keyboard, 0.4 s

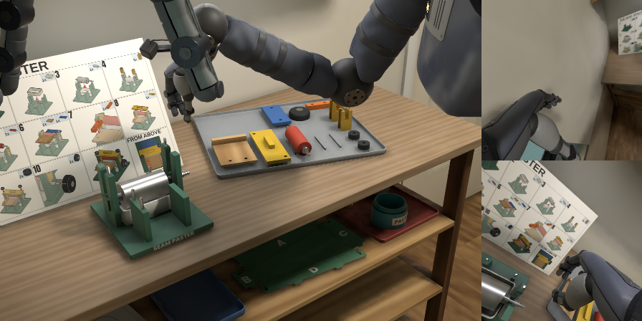R -133 451 1022, 0 100 0, -50 0 87, 26, tips 15 26 124, 23 67 125, 6 68 124, -10 40 65, -21 39 59. L -81 105 286, 0 100 0, 99 0 -12, 96, tips 15 12 123, 21 -106 124, 4 -106 125, -13 -107 122, -28 -104 102. Base. Camera 619, -2 48 88, 100 4 0

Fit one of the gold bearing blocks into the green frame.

R> d61 f16 w65 e3 z4
